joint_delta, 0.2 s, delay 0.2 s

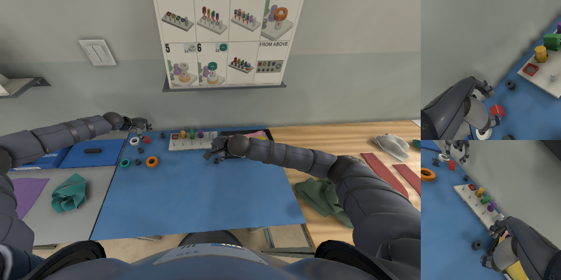R joints 53 33 -78 115 27 -73 59, 479 -38 97, 0 0 -100, 93 37 0, 48, tips 15 15 124, 24 78 126, 6 78 125, -10 40 66, -21 39 60. L joints 75 56 -101 81 67 -31 28, 623 351 74, 0 1 -100, -98 18 0, 44, tips 15 -18 124, 24 -76 126, 6 -76 125, -10 -40 66, -21 -39 60. Torso joints 753. Base. Head 0 52. Camera 125 0 657, 62 0 -79, 0 -100 0

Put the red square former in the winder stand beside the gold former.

Rt500500500i500500500m500500500r500500500l500500500 L462486498448525543460499t500500500i500500500m500500500r500500500l500500500 B500500500 E500500
